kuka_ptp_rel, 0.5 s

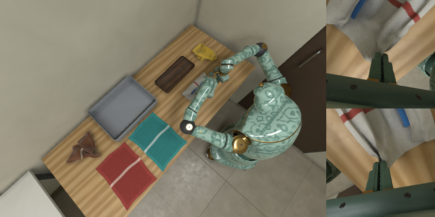R joints 129 26 -87 105 -114 119 -32, 522 -78 92, 0 0 -100, 95 -32 0, 2. L joints 124 31 -81 108 -121 128 -29, 517 109 93, -1 2 -100, -89 -46 0, 2. Torso joints 89. Base. Camera 377 616 1180, 25 -22 -94, -71 -70 -2

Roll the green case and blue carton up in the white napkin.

R: PTP_REL {A1 3.86, A2 -3.38, A3 -2.69, A4 -12.60, A5 1.04, A6 1.84, A7 -10.27}
R: GRIP(0.0)
L: PTP_REL {A1 4.68, A2 -3.42, A3 -2.99, A4 -12.43, A5 0.17, A6 1.44, A7 -11.87}
L: GRIP(0.0)
